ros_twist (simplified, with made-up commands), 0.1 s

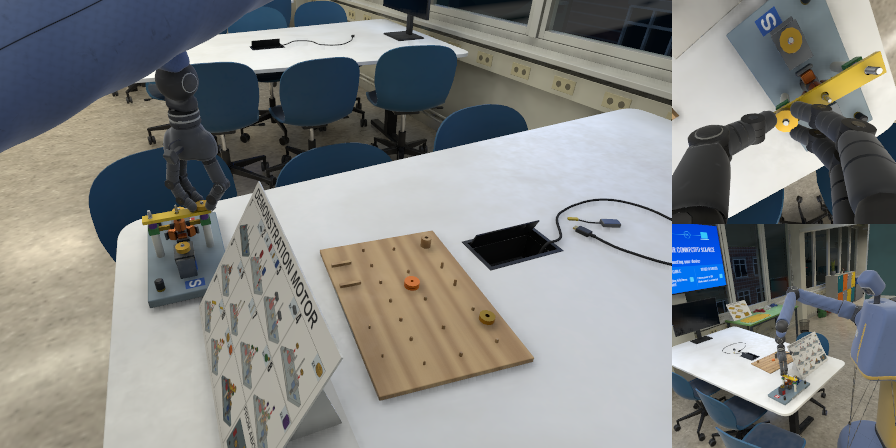R 697 -25 145, 0 0 -100, -25 97 0, 15, tips 0 -20 176, 15 17 177, -15 18 177. Base. Camera 123 -710 650, 71 43 -56, 51 -86 -1

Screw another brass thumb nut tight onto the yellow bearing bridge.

twist: {linear: {x: -0.007, y: -0.011, z: -0.002}, angular: {x: 0.01, y: 0.00, z: -0.99}}
gripper: {position: 0.000}
thumb: {thumb_x: 0.000, thumb_y: 0.000, thumb_z: 0.000}
index: {index_x: 0.000, index_y: 0.000, index_z: 0.000}
middle: {middle_x: 0.000, middle_y: 0.000, middle_z: 0.000}
cmd_vel: {linear: {x: 0.000, y: 0.000}, angular: {z: 0.00}}
